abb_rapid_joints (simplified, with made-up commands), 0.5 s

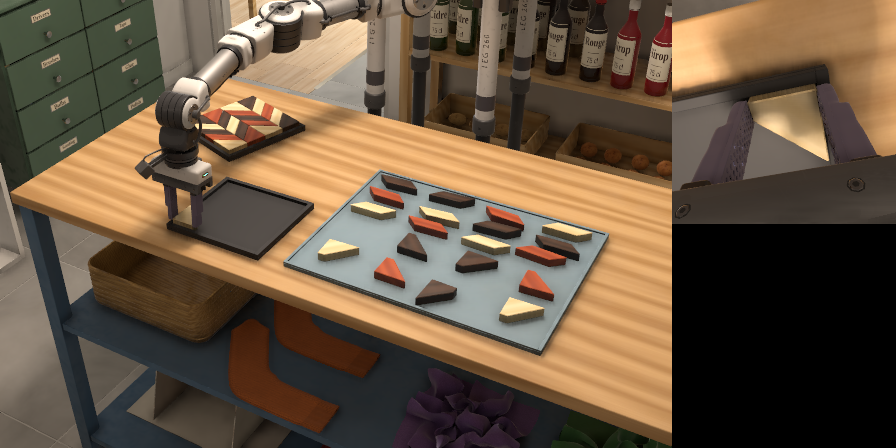R joints 28 91 -102 36 -80 79 7, 951 -131 34, 8 0 -100, 1 -100 0, 48. Torso joints 624. Base. Camera 2050 880 1009, -71 -43 -56, -51 86 -2
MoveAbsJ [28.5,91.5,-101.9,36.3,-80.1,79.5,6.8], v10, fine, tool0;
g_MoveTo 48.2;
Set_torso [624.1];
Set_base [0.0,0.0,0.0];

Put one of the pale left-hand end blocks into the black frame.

MoveAbsJ [28.2,91.4,-101.8,35.6,-80.0,79.8,6.4], v10, fine, tool0;
g_MoveTo 63.2;
Set_base [-0.1,0.1,0.0];
